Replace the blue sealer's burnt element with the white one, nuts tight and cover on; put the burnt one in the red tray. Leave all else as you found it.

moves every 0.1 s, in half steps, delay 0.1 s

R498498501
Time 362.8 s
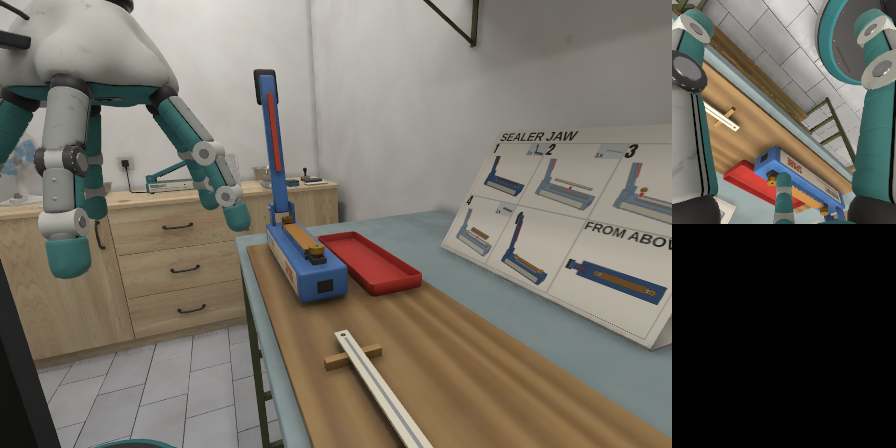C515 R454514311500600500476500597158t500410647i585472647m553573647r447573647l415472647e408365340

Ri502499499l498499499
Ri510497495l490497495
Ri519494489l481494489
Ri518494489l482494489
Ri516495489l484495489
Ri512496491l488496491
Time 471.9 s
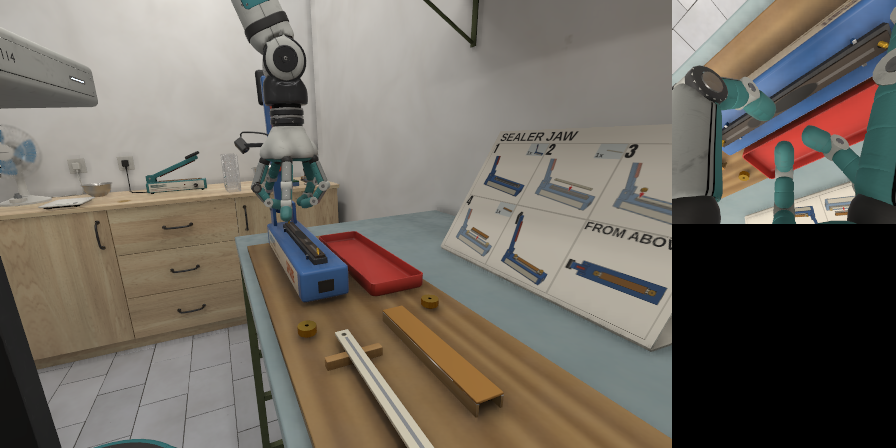C515 R474531399499600500594501535033t500475632i611464631m514519633r486520632l390465632e428379388

R516546500
R515554498m501501500
R512548497
R506536499
R501526497
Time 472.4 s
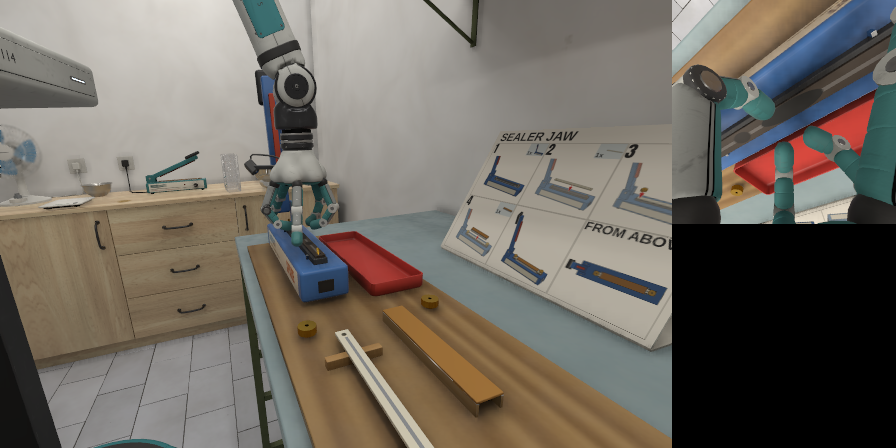C515 R478543399498600500594502535035t500474633i611464631m515520633r485521632l390465632e434388389

R499518498
R499512498
hold
hold
hold
R496498498
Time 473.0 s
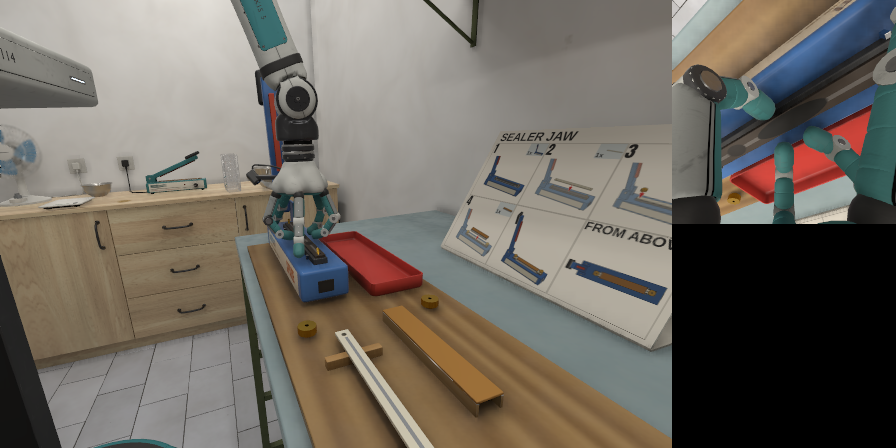C515 R478546399499600500594501535035t500474633i611464631m515520633r485521632l390465632e436392389

Rt500502500i502499498m499498500r501499500l497499497
Rt500505500m497496500r503496500
Rt500509500m495493500r505493500
Rt500511500m493491500r506491500
Rt500506500m497496500r503495500
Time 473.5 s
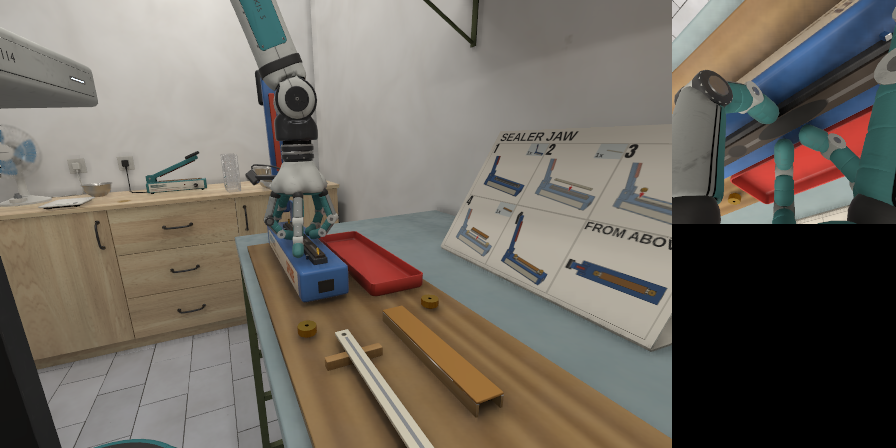C515 R478546399499600500594501535023t500481633i611464631m512516633r488517633l390465632e436392389

Rt500502498i501500499m498497498r502498498l498499498
Rt500503496i498500502m498496496r502497497l501500501
Rt500504496i495502505m497495495r502496496l505501504
Ri493502506l507502505
Rt500505497i493502506l507502505
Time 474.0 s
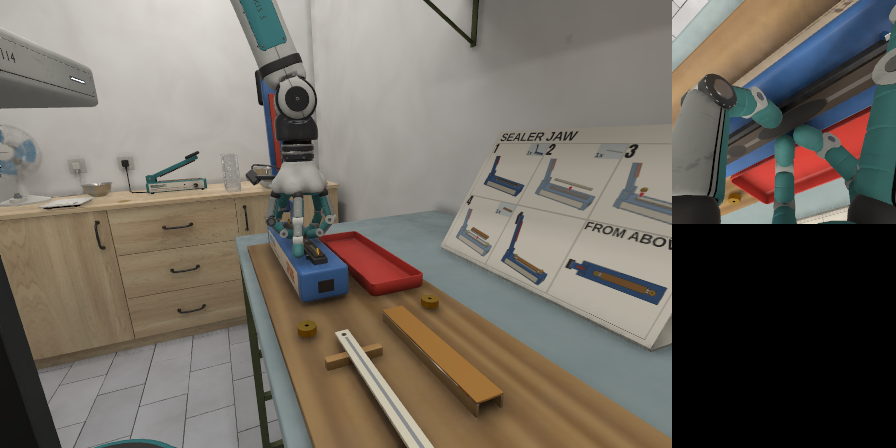C515 R478546399499600500594501535017t500483632i608465634m509514633r491514632l393465634e436392389

R499496498i495502504m498495497l506502505
R499494498i496501503r501496498l506502504
R499492498m499495497l506502504
R496490498
R496488498l504501502
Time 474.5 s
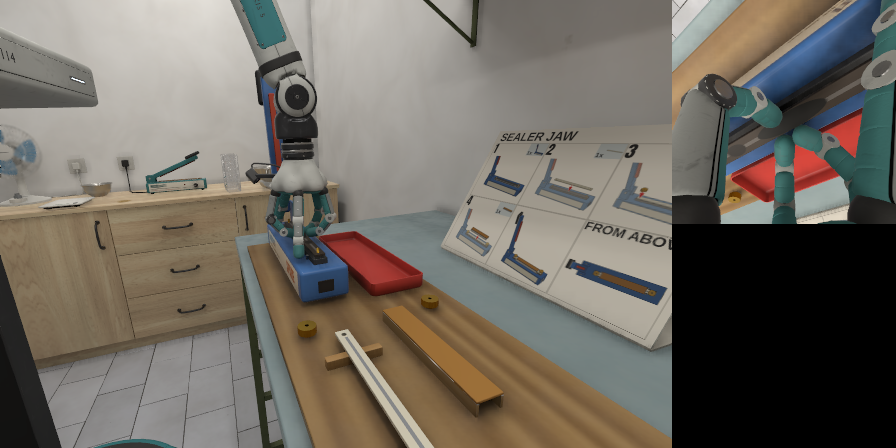C515 R478545399499600500594501535017t500483632i601467640m509513632r491514632l403468641e436391389

R499488498
R499490498l504501502
R499490498m500495497l504501502
R499488498
R499484498
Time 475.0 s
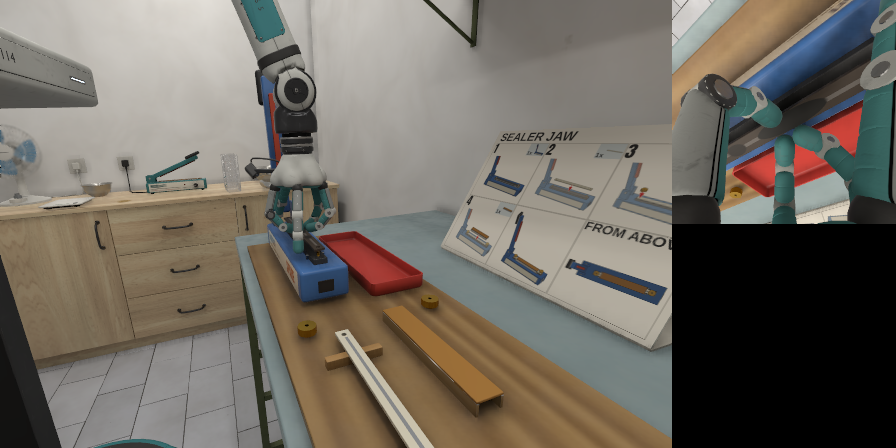C515 R478543399499600500594501535017t500483632i600467640m509513632r491513632l408470644e435389389

R498482497r500496498l502501501
R499482498
R499484498
hold
hold
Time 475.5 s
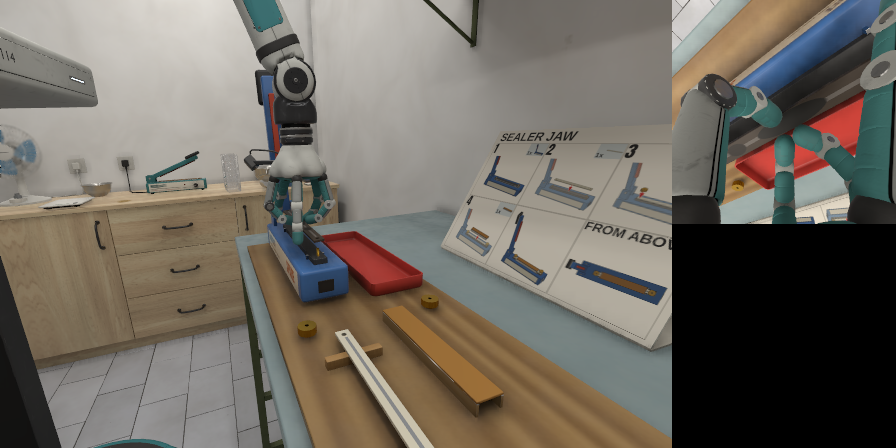C515 R478539399499600500594501535016t500483633i600467640m509513632r491513632l410471645e433386388

Rt500506496m501494498l501500500
hold
R504498500
R532498507
R565498515499500503500r499496498
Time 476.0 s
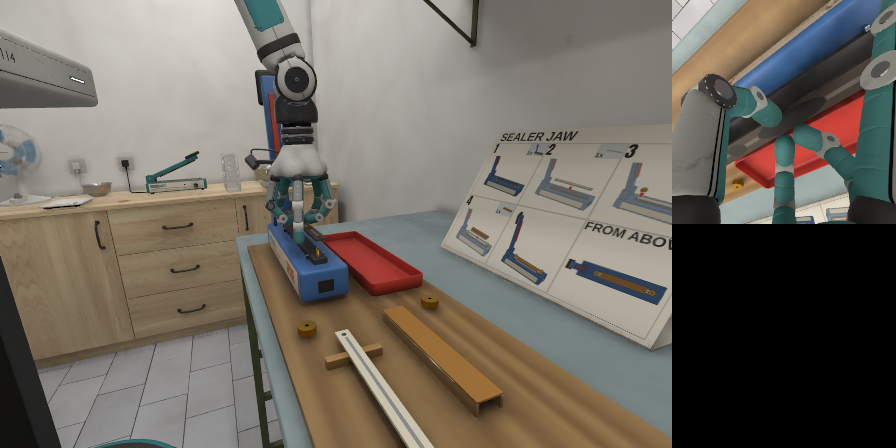C515 R479539399499600500594501535016t500483633i600467640m509513633r491513632l411471645e433386388

R583500518
R584500520499500503500
R580500517499500503500
R573504517499500503500
R556522511499500503500t500506495r498496499
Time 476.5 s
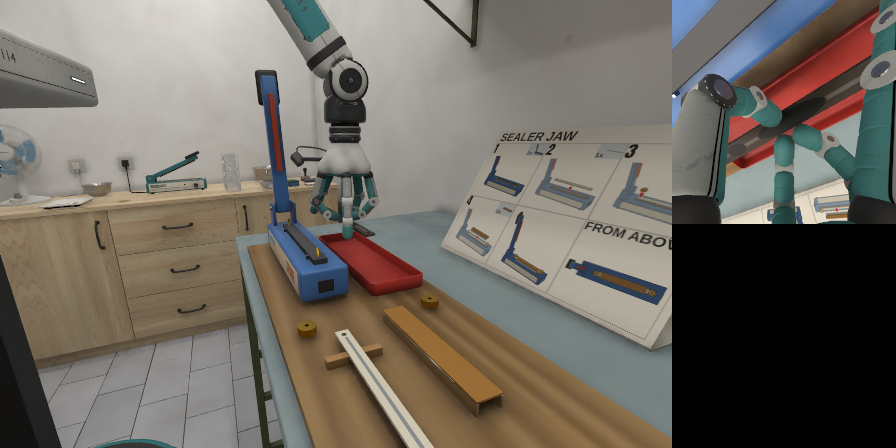C515 R501540405496600499594505535016t500483633i600467640m509513633r491513632l411471645e439397390

R536540506
R517548501
R504542500
R499524498
hold
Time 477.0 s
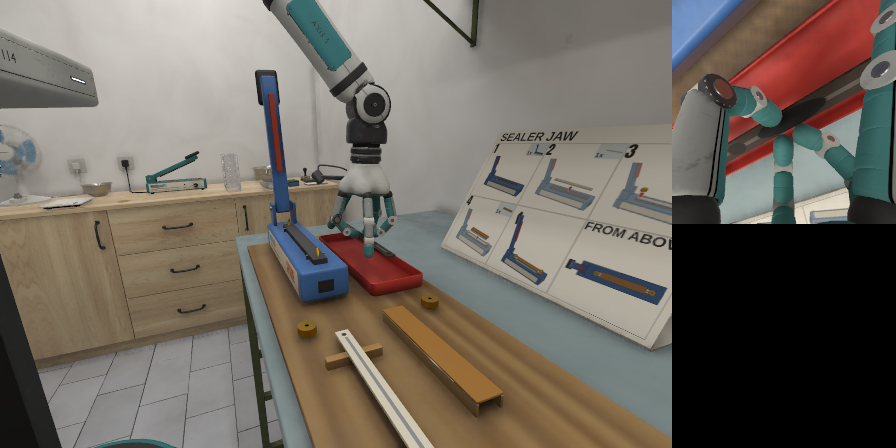C515 R508550406494600498594506535017t500483633i600467640m509513633r490513632l411471645e443412391

hold
hold
R499520498
R499540498
R499542498500502500500
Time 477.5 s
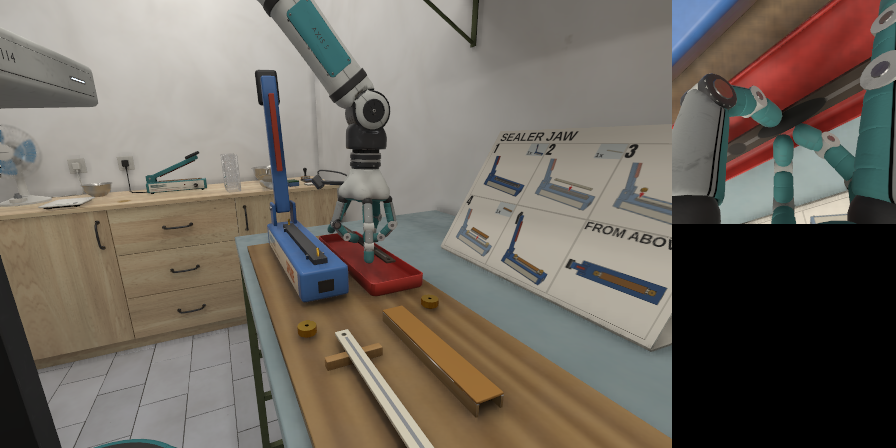C515 R508553406494600498594506535017t500483633i600467640m509513633r490513632l411471645e444414391

R501530497m502494498
R499520498
R497512499t500505496m501496498r499497499
R499504498t500502499m500499499r500499500
Rt500499500m499500500r500501500
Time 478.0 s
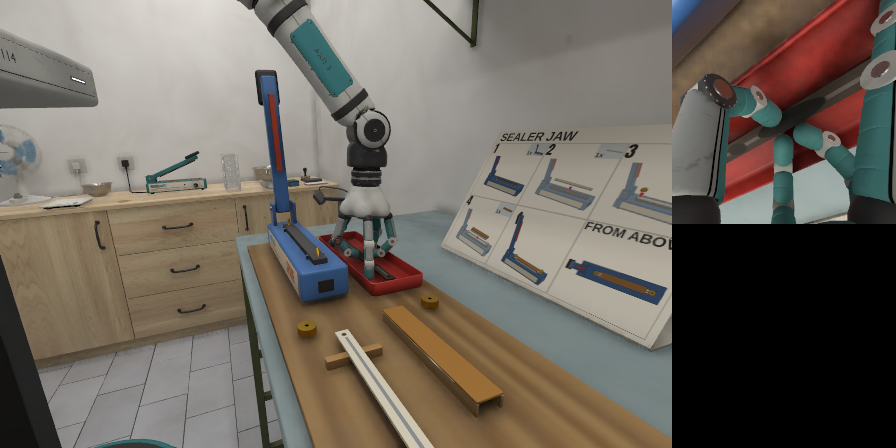C515 R508560406495600498594506534017t500483633i600467640m510513633r490513632l410471645e445421391

Rm500501500
Rt500498500r499501500
Rm501502500r499502500
Rt500497500m502503500r498503500
Rt500497500m502504500r498503500
Rm502503500
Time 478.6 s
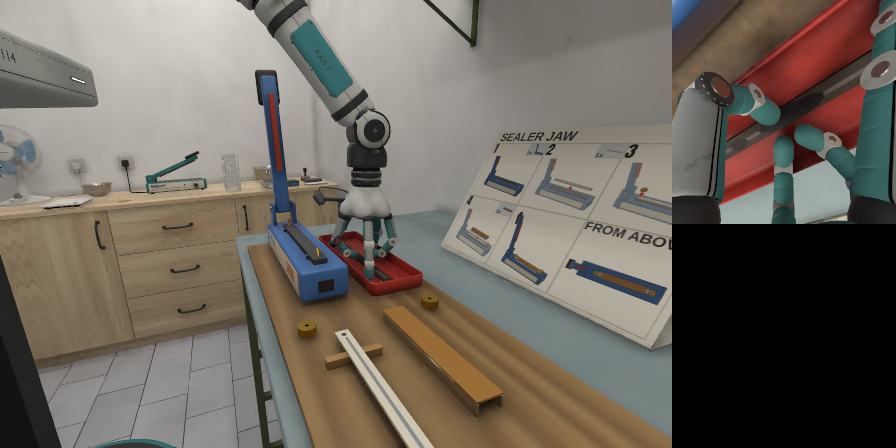C515 R508560406495600498594506534021t500481633i600467640m510514633r489515632l411470645e445422391

R499498498
hold
Rr499502500
Rm501502500
R499498498
R499492498t500499500
R499470498r499501501l501500501
R499450498i502499498l496499498
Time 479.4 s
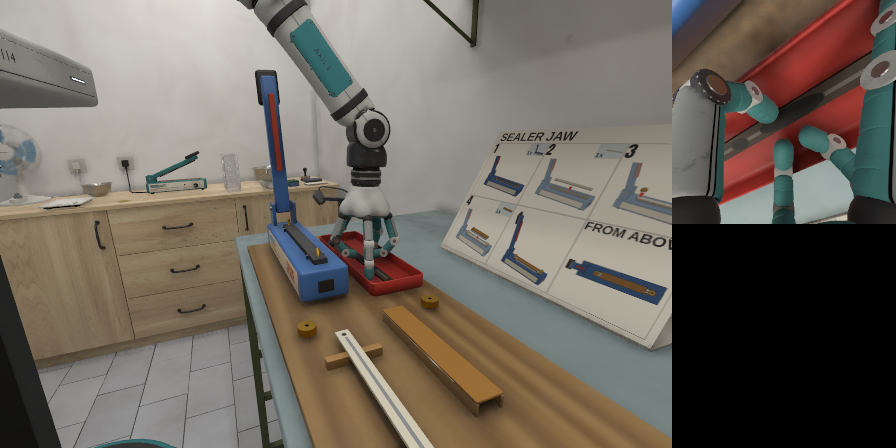C515 R508560406495600498594506534027t500478633i600467640m513517632r487517632l411471645e445421391

R499444498i506498495r500500501l488496493
R496456498i509497493r501500500l482494489
R499476498l484495490
R499492498i507498495l488496491
Ri504499496l494498494
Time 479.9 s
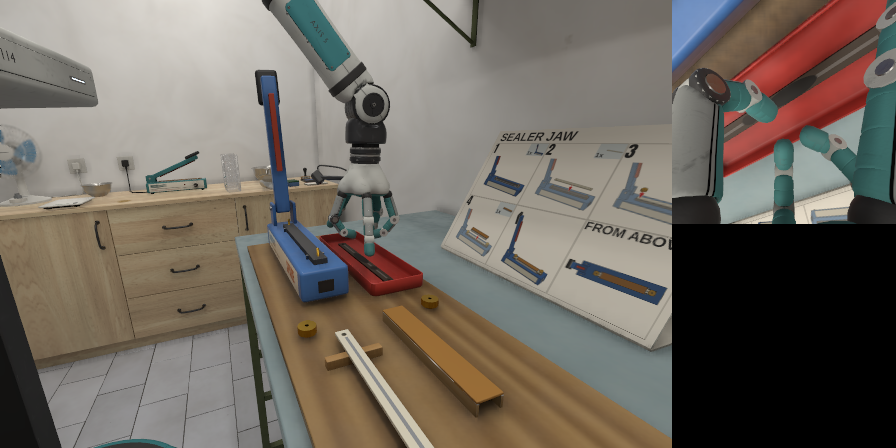C515 R508549406495600498594505534028t500478633i604466637m513518633r487518633l397466637e443412391

Ri505499496l496499496
R499492498t500498500m501501500r499501500l497499497
R497462495502500496500i504499497m501502500r498502500
R496432486502500492500
R496432458502498492500m501501500r499501500l496499496
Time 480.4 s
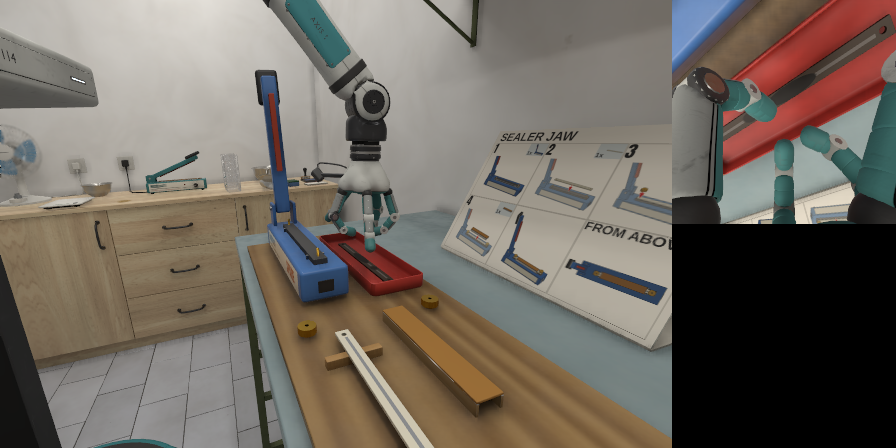C515 R508546406495600499594505534030t500476633i612464630m513519633r487519633l390464632e443409391

R496454428l497499497
R494478396502500499500
R493492376l497499497
R493498367
R493498367
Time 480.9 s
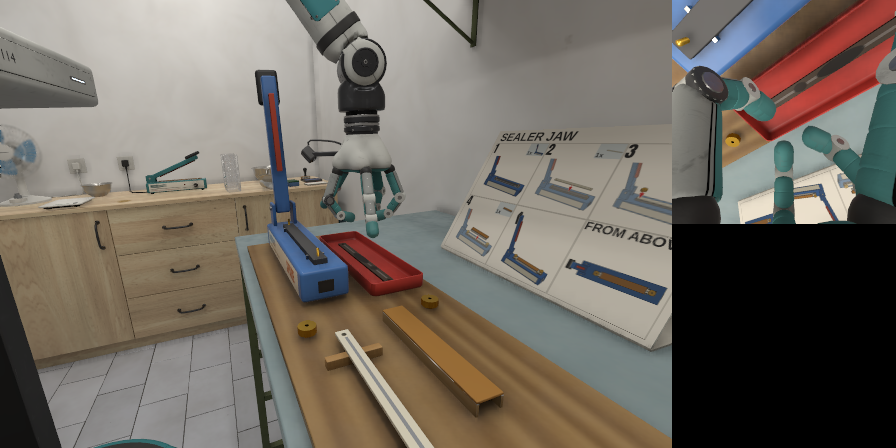C515 R507536385500600500594500535033t500476633i612464630m514520633r486520633l389464631e440397378

R492498370
R492498370
R492498370
R492498370
R492498370
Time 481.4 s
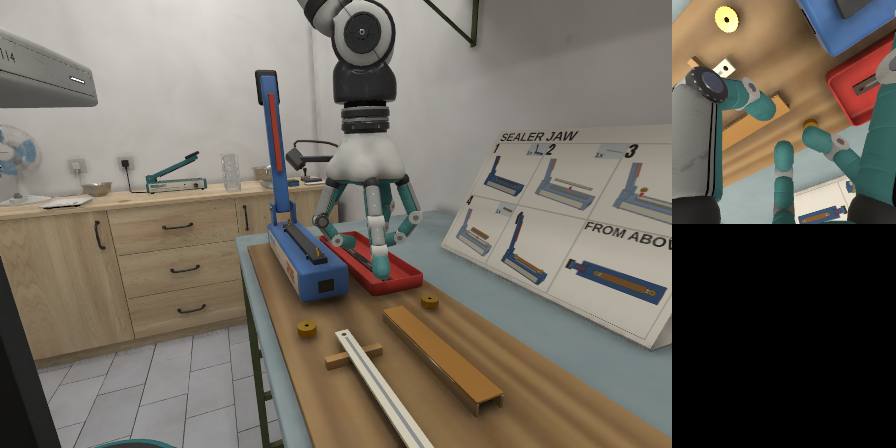C515 R505536350500600501594500535033t500476633i612464630m514520633r486520633l388464630e439396359

R492500370
R492502374
R491508384
R494526413
R495544445
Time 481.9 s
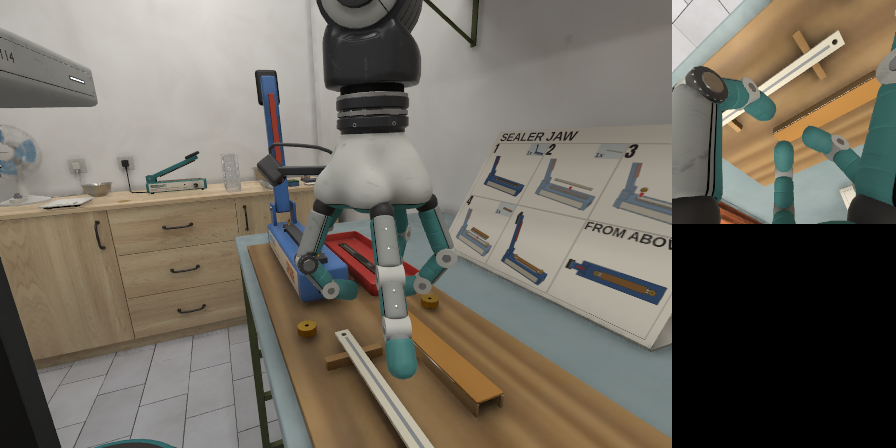C515 R504536319500600501594500535033t500476633i612464630m514520633r486520633l388464630e437402341

R497546476
R499536494
R498518501
hold
hold
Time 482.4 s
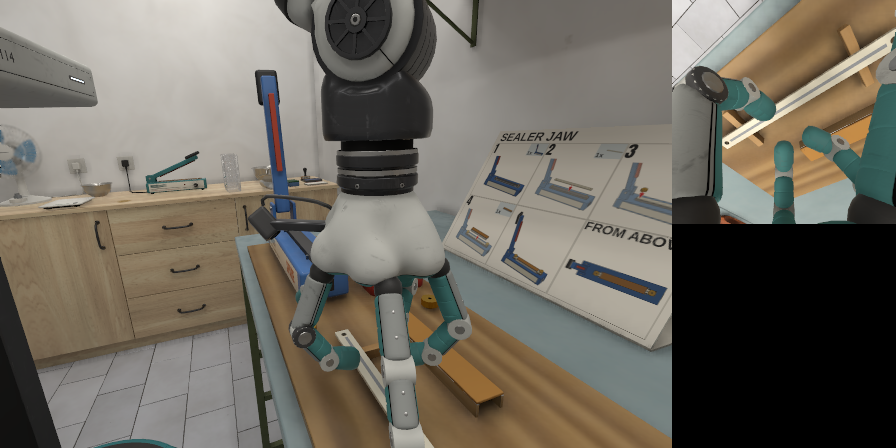C515 R504547308499600501594501535033t500476633i612464630m514520633r486520633l388464630e438411336

hold
hold
hold
R498498504
hold
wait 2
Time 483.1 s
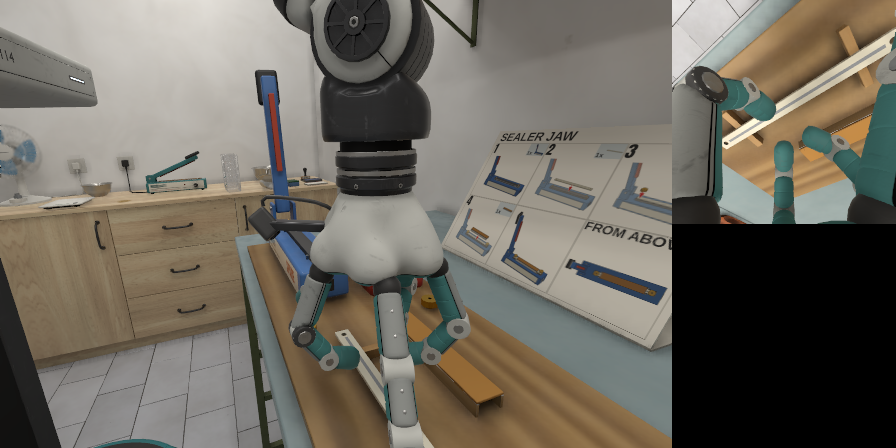C515 R504547309499600500594500535033t500476633i612464630m514520633r486520633l388464630e438411337

R507518508t500499500m501501500r500501500
R514540512
R514548512
R511542507
R505532504
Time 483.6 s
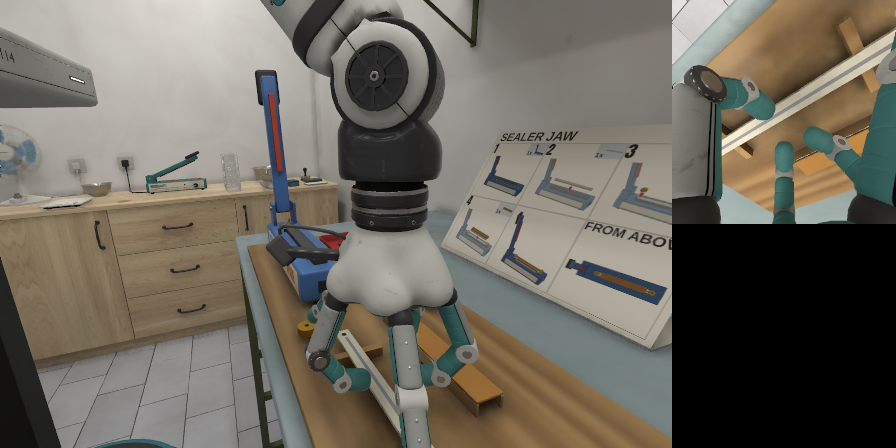C515 R507555310499600500594501535034t500475633i612464630m515521633r486520633l388464630e440418337

R499522503
R498514501
R498508501
R497504502
hold
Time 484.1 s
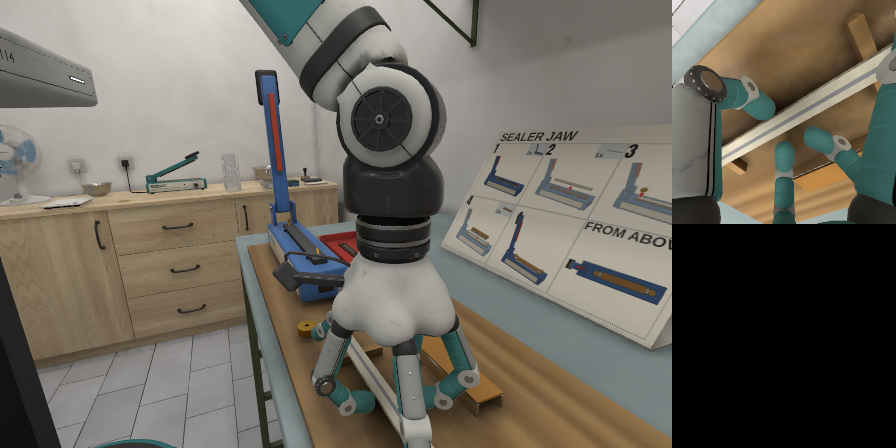C515 R507560311499600500594501535035t500475633i612464630m515521633r486521633l388464630e441425338

R498498501
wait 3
Rt500502500m499499500r501498500l499500499
Rt500506500m497496500r503495500
Rt500509500m495493500r505493500
Rt500510500m493491500r506491500
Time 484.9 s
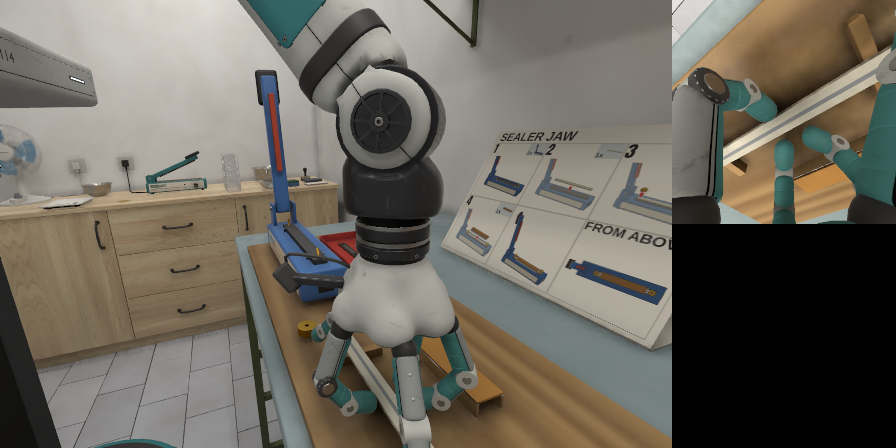C515 R507561311499600500594500535031t500477633i612464630m514520633r486519633l389464631e441425338

Rt500503499m498497499r501499499
Rt500502498i500499500m498498498r502497498l499500499
R498496501t500502497i498501502m499498497r502497497l501500501
R498488501i496501503r502497498l503501502
R498476501i495502504r501498499l503501502
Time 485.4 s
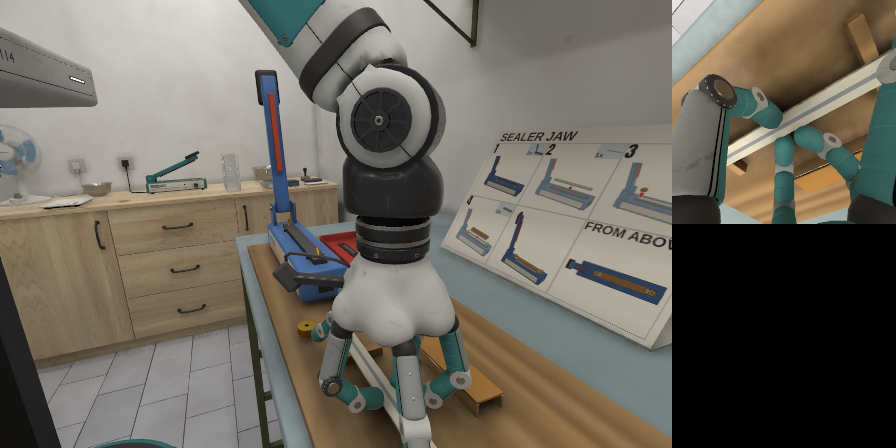C515 R507560311499600500594500535017t500484632i611464631m510514632r491513632l390465632e441425338

R498464501t500503498i496501504r501498499l503501503
R498454501t500504498i494502505m499498499r501497499l506502505
R498456501i494502505m499497499l506502505
R498464501t500505497i494502505r502496498l506502505
R498478501i495501503l504501503
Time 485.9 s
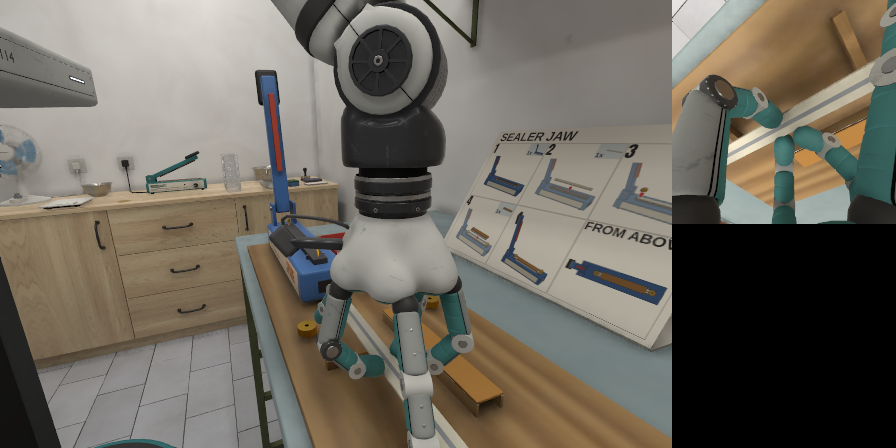C515 R507551311500600500594500535015t500484632i603467638m509513632r491513632l398467638e440417338

Ri498501502
Rt500506496m499497499l501500501
hold
R497492502
R497462502
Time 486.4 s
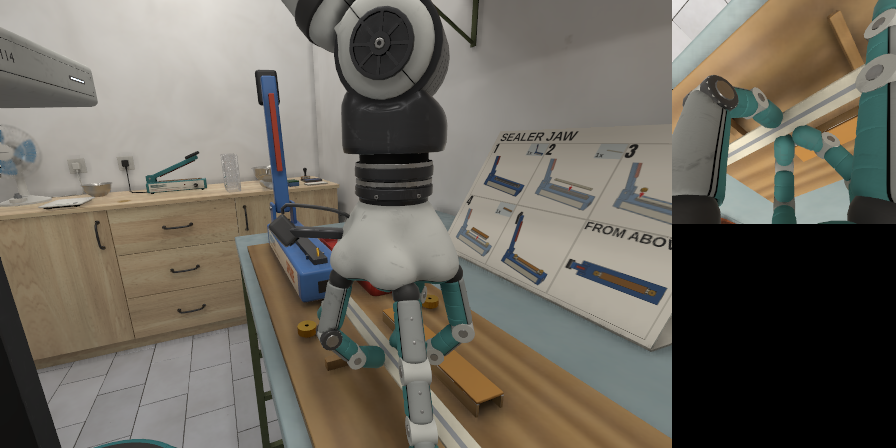C515 R507549311499600500594500535015t500484633i597469642m509512632r491512632l401468641e440415338

R496430509
R486432532
R477452558
R471476585498500501500
R466490602
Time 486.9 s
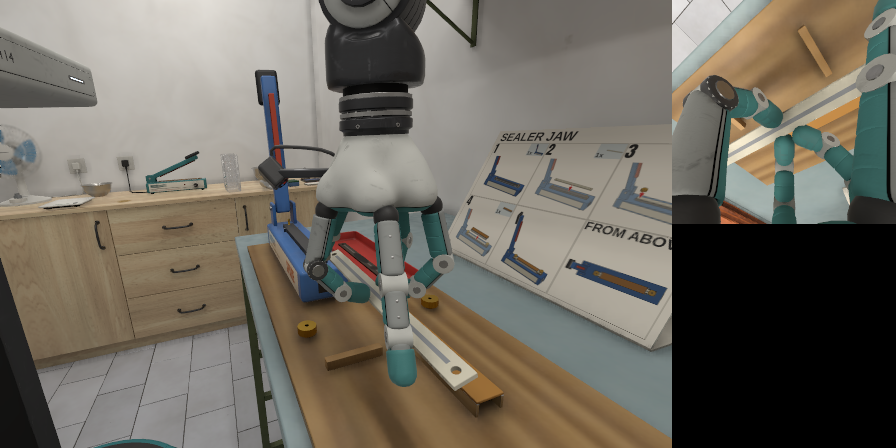C515 R504536319500600500594500535015t500484633i598469642m509512632r491512632l402468641e437402342

R461498610
R461498610499500498500
R461498610
R461498610t500506495r501496498
R462498609
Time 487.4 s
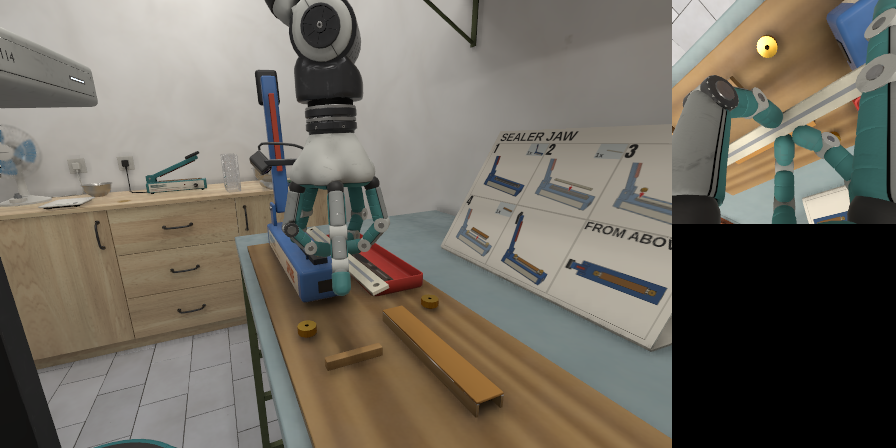C515 R494536349501600498594500535015t500484633i598469642m509512632r491512632l402468641e436390357

R462498609
R462498609500500500500
R461498607
R461498607500500500500
R463498606
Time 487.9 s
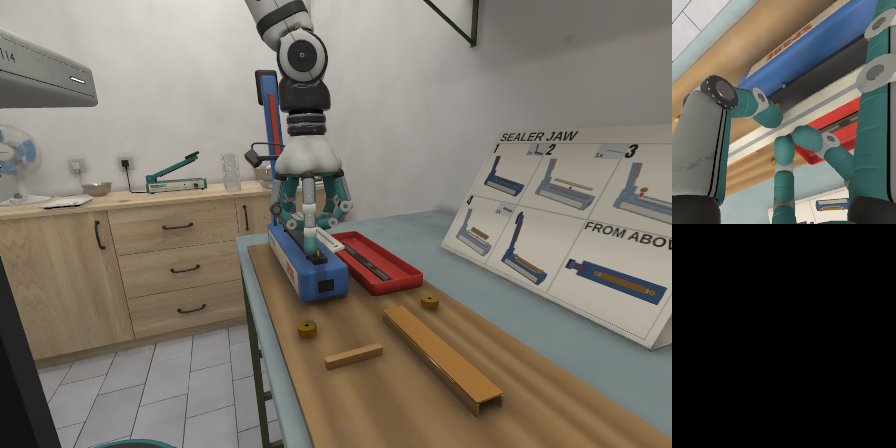C515 R485536378501600498594500535015t500484633i598469642m509512632r491512632l402468641e434385374

R467502597500500500500
R471508580m500497499r500496498
R481516551
R490520522
R496518505
